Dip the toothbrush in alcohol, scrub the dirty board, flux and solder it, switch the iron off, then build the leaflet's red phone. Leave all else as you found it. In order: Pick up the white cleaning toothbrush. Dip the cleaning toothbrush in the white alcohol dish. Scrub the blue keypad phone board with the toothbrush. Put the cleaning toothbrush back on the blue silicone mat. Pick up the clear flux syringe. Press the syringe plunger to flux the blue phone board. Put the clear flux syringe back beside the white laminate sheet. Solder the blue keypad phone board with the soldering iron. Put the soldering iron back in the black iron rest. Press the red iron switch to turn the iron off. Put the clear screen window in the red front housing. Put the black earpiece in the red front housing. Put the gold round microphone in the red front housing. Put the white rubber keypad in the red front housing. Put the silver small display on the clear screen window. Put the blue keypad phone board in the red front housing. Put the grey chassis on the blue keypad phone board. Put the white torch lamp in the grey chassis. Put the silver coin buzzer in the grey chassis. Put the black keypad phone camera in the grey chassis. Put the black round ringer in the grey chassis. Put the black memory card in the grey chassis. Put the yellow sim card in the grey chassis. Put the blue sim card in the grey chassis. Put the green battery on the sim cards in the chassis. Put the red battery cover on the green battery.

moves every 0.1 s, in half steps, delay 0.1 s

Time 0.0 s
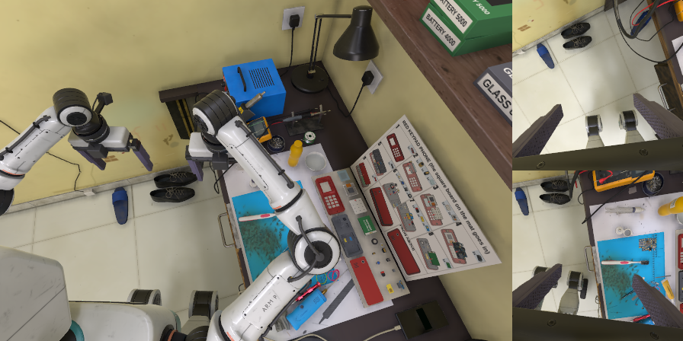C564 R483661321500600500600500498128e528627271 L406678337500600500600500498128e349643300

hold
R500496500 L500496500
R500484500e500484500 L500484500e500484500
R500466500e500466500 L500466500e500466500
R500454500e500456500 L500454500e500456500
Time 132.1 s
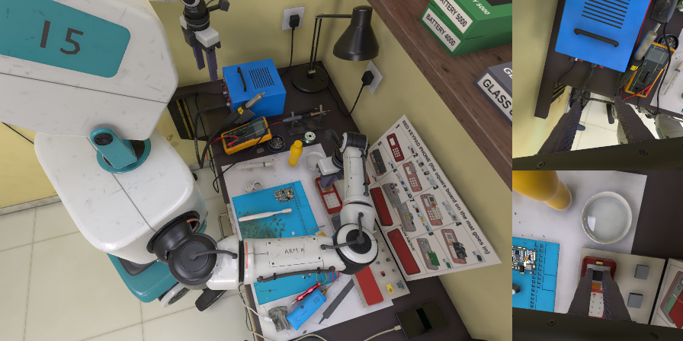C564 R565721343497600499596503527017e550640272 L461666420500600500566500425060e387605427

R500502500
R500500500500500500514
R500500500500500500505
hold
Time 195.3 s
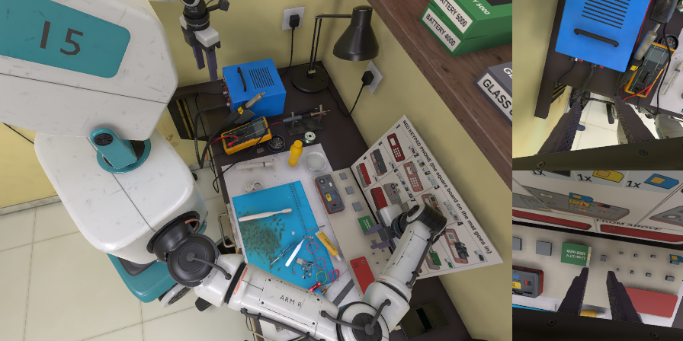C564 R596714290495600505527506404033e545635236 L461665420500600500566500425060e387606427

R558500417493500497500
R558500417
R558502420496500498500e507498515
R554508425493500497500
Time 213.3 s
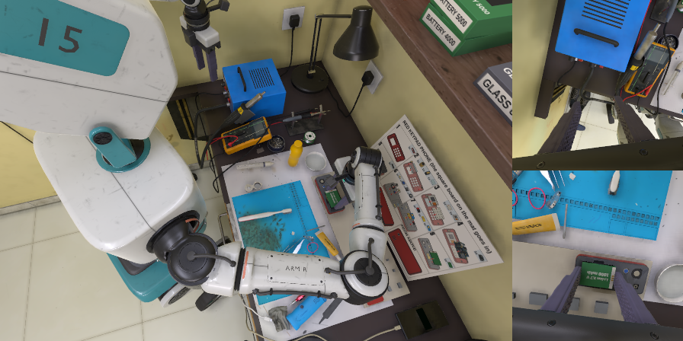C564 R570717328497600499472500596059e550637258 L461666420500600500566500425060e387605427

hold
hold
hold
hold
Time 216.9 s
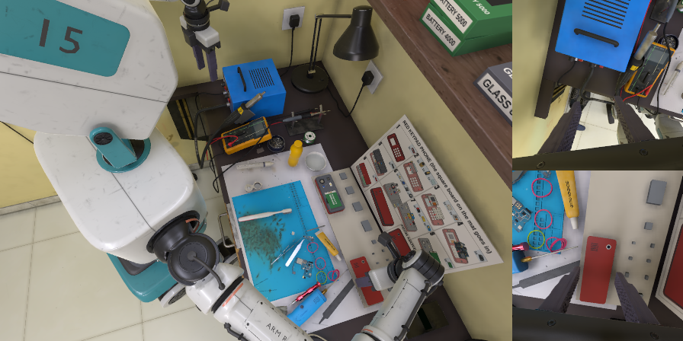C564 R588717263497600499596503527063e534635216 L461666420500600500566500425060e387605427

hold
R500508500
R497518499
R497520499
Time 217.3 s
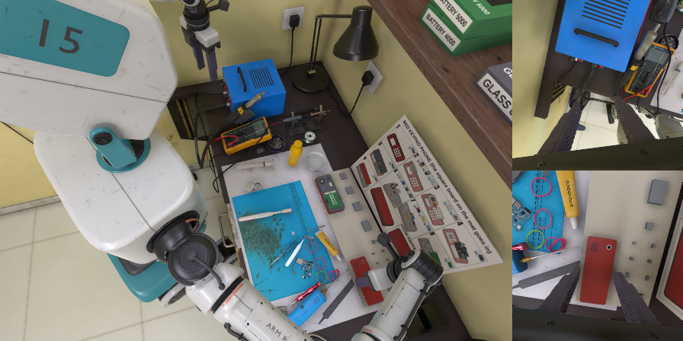C564 R588718263497600499596503527063e534635216 L461666420500600500566500425060e387605427

R500516500
R500510500
hold
hold
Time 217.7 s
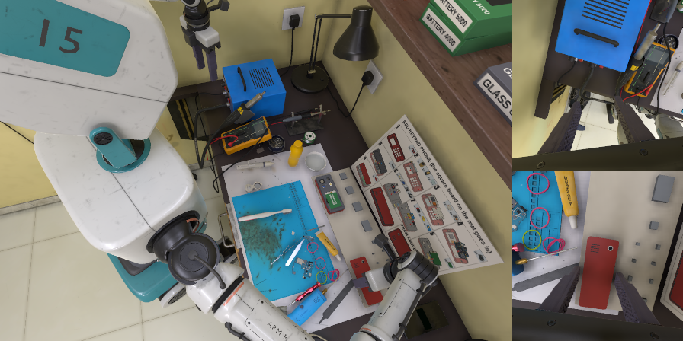C564 R588721263497600499596503527063e534636217 L461666420500600500566500425060e387605427

R500500500500500500487
hold
hold
hold
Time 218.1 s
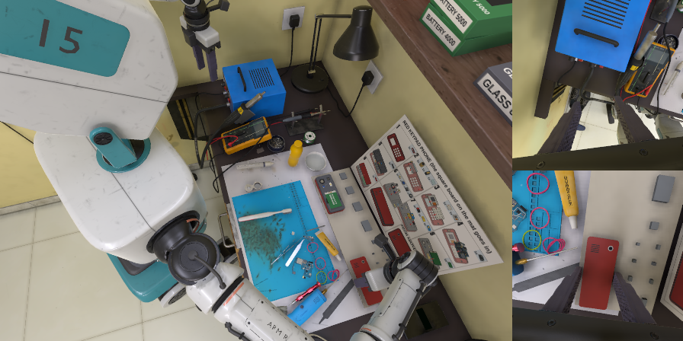C564 R588721263497600499596503527054e534636217 L461666420500600500566500425060e387605427

hold
hold
R501486502500500500497
R500472504500500500497
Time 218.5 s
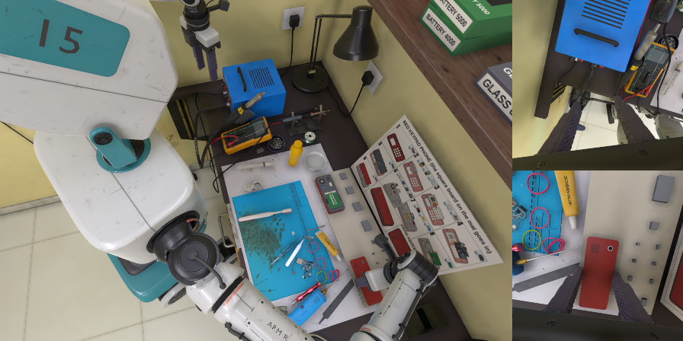C564 R588721263497600499596503527053e534636217 L461666420500600500566500425060e387605427

R495464522500500500497
R489462543500500500497
R482474569
R475490587e528496536
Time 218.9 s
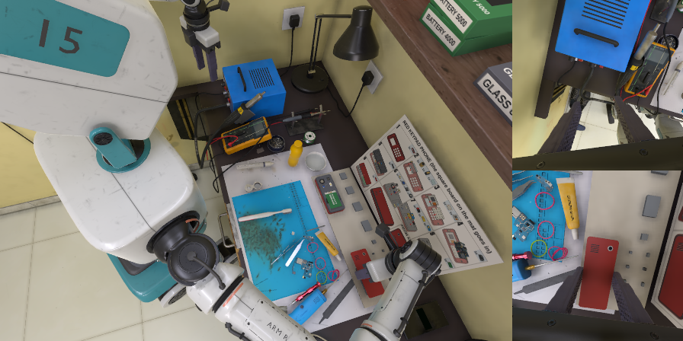C564 R586714270497600499596503527053e535635217 L461665420500600500566500425060e387605427

R474498596e529496545
R475498597e533494550
R474498596
R475496597
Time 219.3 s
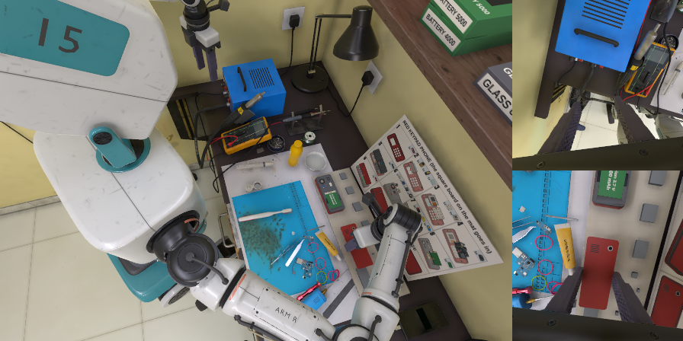C564 R581713290497600499596503527053e541634227 L461666420500600500566500425060e387605427

R474498596
R474498596
R474498596
R474498596
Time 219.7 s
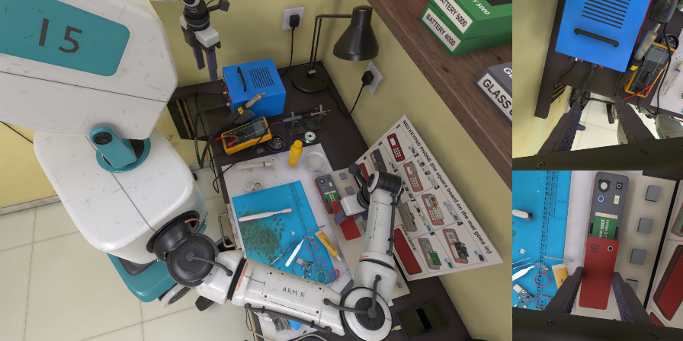C564 R575712311497600499596504527053e547635242 L461666420500600500566500425060e387605427

R474498596502500499497e514496574
R475500590502500499497
R482512564502500499497
R488526536500500500497
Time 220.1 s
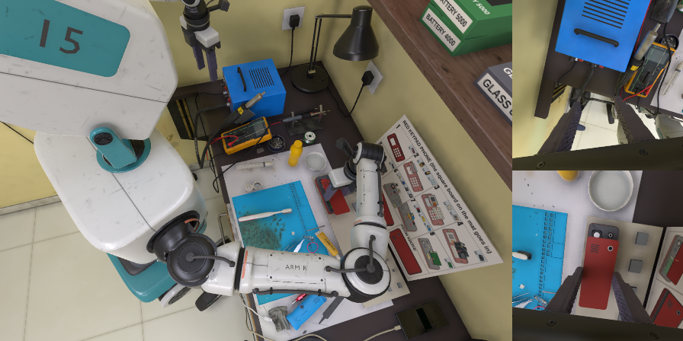C564 R569712331497600499596503527053e550634259 L461666420500600500566500425060e387605427

R495528515501500502497
R499522506503500501497
R500512500502500499497
R502502499502500499497
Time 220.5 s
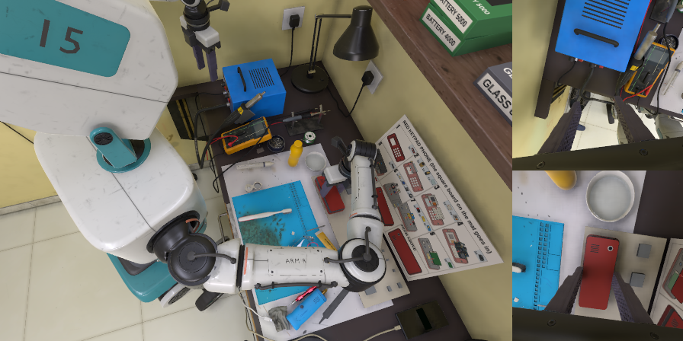C564 R568718334497600499596503527053e551637263 L461665420500600500566500425060e387605427

R502500499500500500497
R500500500500500500497
R500500500500500500497
R500500500500500500497
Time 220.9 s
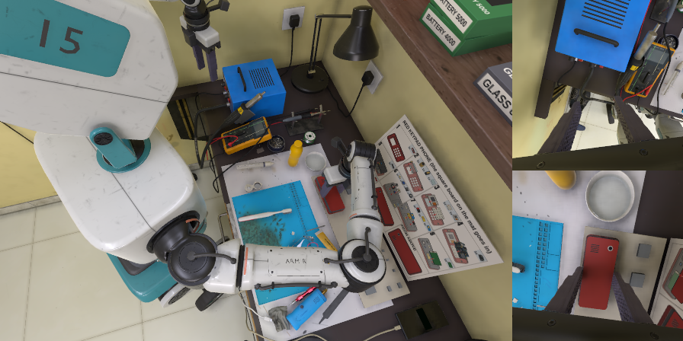C564 R568718334497600500596503527053e551637263 L461666420500600500566500425060e387605427

R499500498500500500507
hold
hold
hold
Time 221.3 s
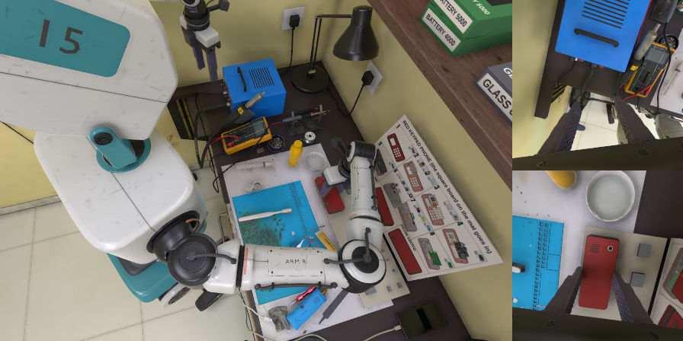C564 R568718334497600500596503527054e551637263 L461666420500600500566500425060e387605427

hold
hold
hold
hold
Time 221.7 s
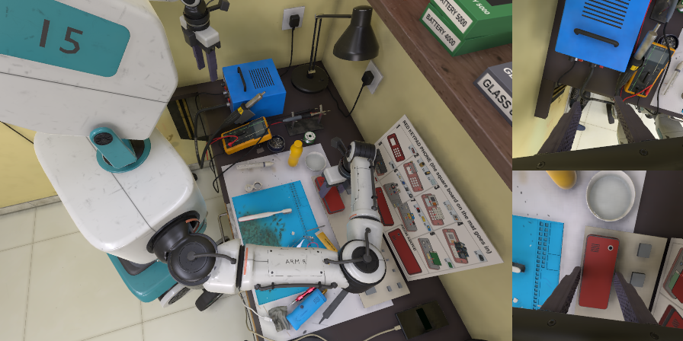C564 R568718334497600500596503527060e551637263 L461666420500600500566500425060e387605427

hold
hold
R501496502
R501492502500500500466
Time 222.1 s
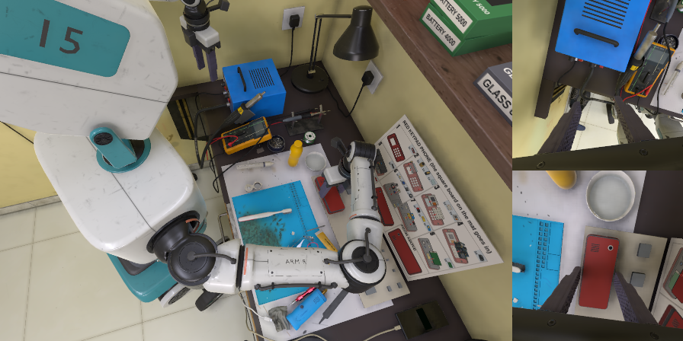C564 R568718334497600500596503527060e551637263 L461666420500600500566500425060e387605427

R500496500
R500502500
R500506500
R500508500
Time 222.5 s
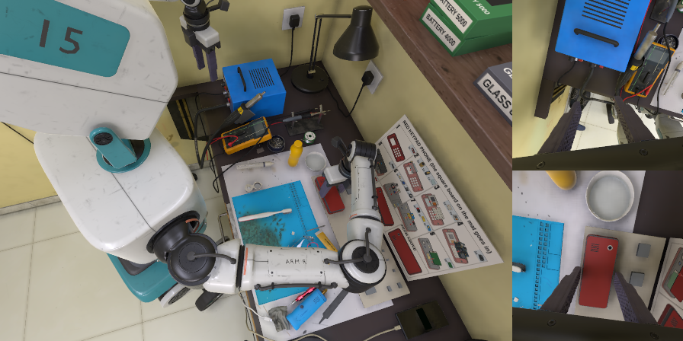C564 R568717334497600500596503527055e551637263 L461665420500600500566500425060e387605427

R500508500
R500506500
hold
hold
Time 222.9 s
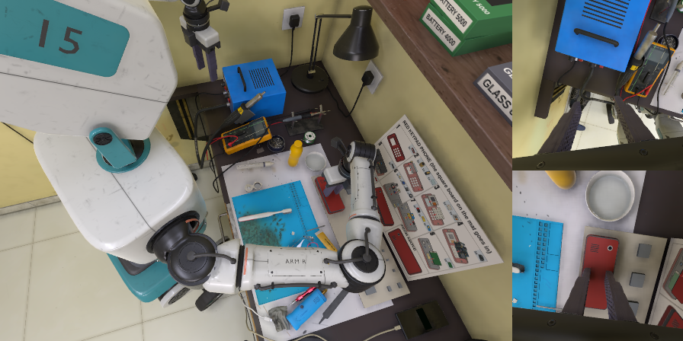C564 R568718334497600500596503527026e551638263 L461665420500600500566500425060e387605427

R500500500
R500496500
R500492500
R500490500
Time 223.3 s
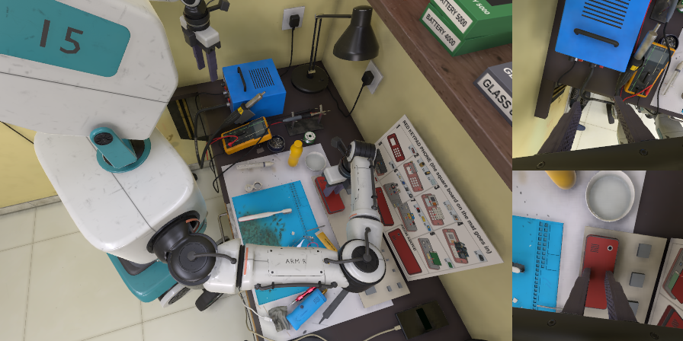C564 R568718334497600499596503527026e551637263 L461666420500600500566500425060e387605427

R500492500
hold
R500500500
hold
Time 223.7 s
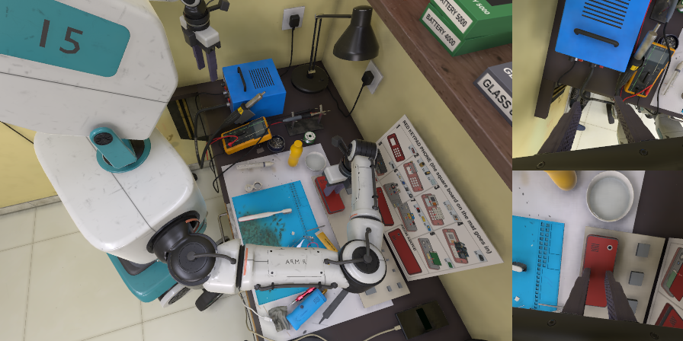C564 R568716334497600500596503527026e551637263 L461666420500600500566500425060e387605427

R500498500
R500488500
R499474498500502500540
R493452490499508498540
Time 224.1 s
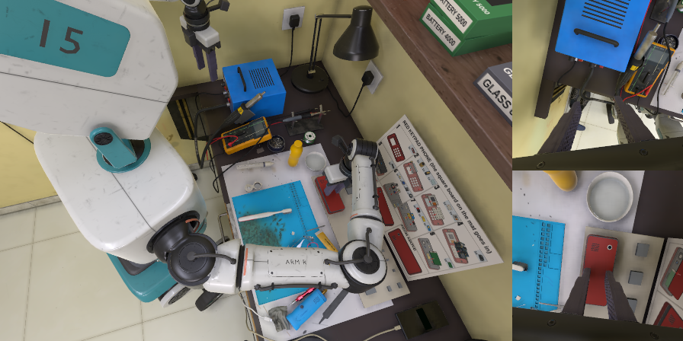C564 R568715334497600500596503527026e551637263 L461666420500600500566500425060e387605427

R483436480499520498540e498468471
R466434462500536500540e496468453
R454444447500550500533e491474434
R445452438499558498500
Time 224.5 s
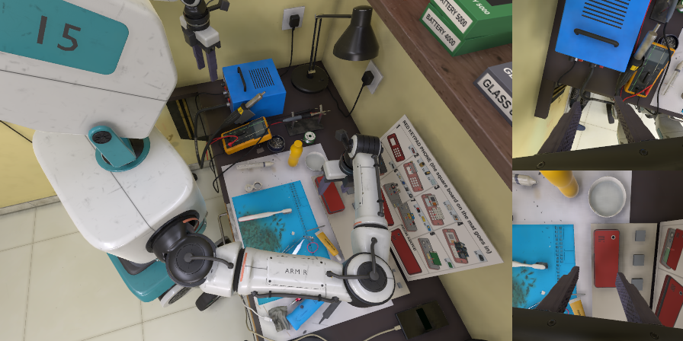C564 R563702328498600500600502507077e550631256 L461666420500600500566500425060e387605427

R444452436499560498500
R448456441498556501500
R452460448498550501500
R465470461498536501500
